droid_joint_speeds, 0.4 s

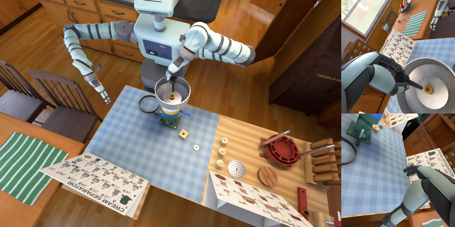R joints 77 82 -58 115 115 -62 13, 498 -203 201, 0 0 -100, 58 81 0, 81, tips 13 -30 90, 18 108 91, 3 109 93. L joints 115 89 -56 115 139 -99 61, 430 200 436, 0 0 -100, -86 51 0, 19, tips 13 -23 104, 20 -54 105, 6 -54 105. Torso joints 188. Base. Camera 877 320 970, -45 -12 -88, -32 95 3

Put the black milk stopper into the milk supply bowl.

[0.00, 0.00, 0.00, 0.00, 0.00, 0.00, 0.00, 0.00, 0.000, 0.000, 0.000, 0.000, 0.000, 0.000, 0.000, 0.000, 0.000, -0.15, 0.06, 0.01, 0.17, -0.16, 0.19, -0.03, 0.94, 0.000, 0.000, 0.000, 0.000, 0.000, 0.000, 0.000, 0.000, 0.000, 0.000, 0.000, 0.000, 0.000]
